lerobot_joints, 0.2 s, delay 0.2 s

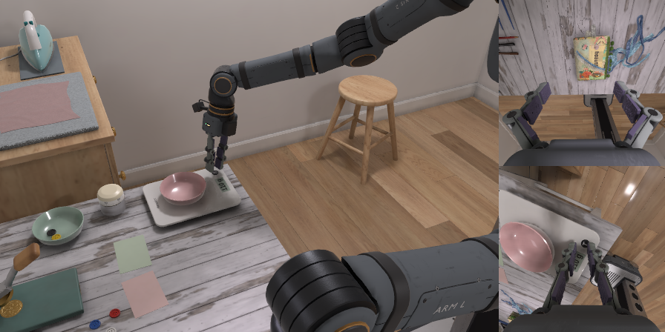R joints 16 41 50 50 -66 41, 474 -549 52, 20 6 -98, -92 -34 -21, 20. L joints 51 0 55 0 -106 0, 641 216 259, 0 0 -100, 0 -100 0, 106. Torso joints 830. Camera 772 394 782, -31 -74 -60, -92 40 -1
{"right_j1.pos": 15.7, "right_j2.pos": 40.9, "right_j3.pos": 49.9, "right_j4.pos": 49.8, "right_j5.pos": -66.2, "right_j6.pos": 41.0, "right_grip.pos": 19, "left_j1.pos": 50.9, "left_j2.pos": 0.0, "left_j3.pos": 55.3, "left_j4.pos": 0.0, "left_j5.pos": -106.1, "left_j6.pos": 0.1, "left_grip.pos": 100, "t1.pos": 830.1}

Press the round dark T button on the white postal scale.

{"right_j1.pos": 17.1, "right_j2.pos": 40.0, "right_j3.pos": 47.1, "right_j4.pos": 49.2, "right_j5.pos": -65.3, "right_j6.pos": 39.5, "right_grip.pos": 0, "left_j1.pos": 50.9, "left_j2.pos": 0.0, "left_j3.pos": 55.3, "left_j4.pos": 0.0, "left_j5.pos": -106.1, "left_j6.pos": 0.1, "left_grip.pos": 100, "t1.pos": 830.1}
